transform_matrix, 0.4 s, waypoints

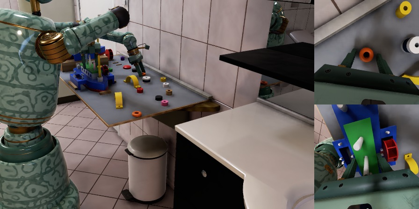R 400 44 871, 0 0 -100, 99 -12 0, 57. L 705 -6 787, 24 -29 -93, -77 -64 0, 59. Base. Camera -289 -1381 1331, 58 71 -40, 78 -62 2
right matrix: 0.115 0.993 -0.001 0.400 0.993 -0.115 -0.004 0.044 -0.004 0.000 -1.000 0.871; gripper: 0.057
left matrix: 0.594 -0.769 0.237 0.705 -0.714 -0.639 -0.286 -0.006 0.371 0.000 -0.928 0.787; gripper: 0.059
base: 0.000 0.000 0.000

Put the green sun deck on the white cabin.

right matrix: 0.108 0.994 0.000 0.400 0.994 -0.108 -0.004 0.044 -0.004 0.001 -1.000 0.871; gripper: 0.072
left matrix: 0.585 -0.774 0.241 0.705 -0.720 -0.633 -0.283 -0.007 0.372 -0.008 -0.928 0.788; gripper: 0.035
